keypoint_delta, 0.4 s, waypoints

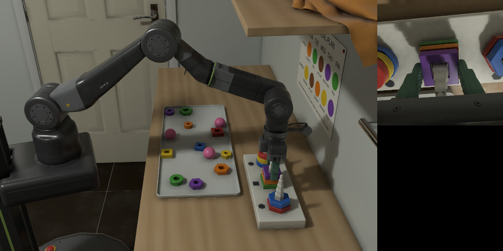R 232 740 999, 0 100 0, 1 0 -100, 49. Base. Camera 1619, -1 50 87, 100 3 0

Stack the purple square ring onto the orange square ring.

R500500500500500517500500485
